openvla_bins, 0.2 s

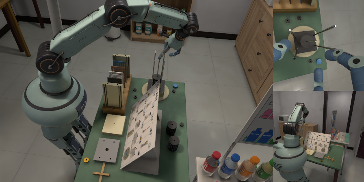R 173 -220 1199, -31 38 87, 68 -55 48, 56, tips 0 -60 147, 18 11 147, -23 13 147. Base. Camera 1041, 3 -70 -72

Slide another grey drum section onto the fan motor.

145 159 108 127 144 144 99 128 128 128 128 128 128 128 128 128 128 128 128
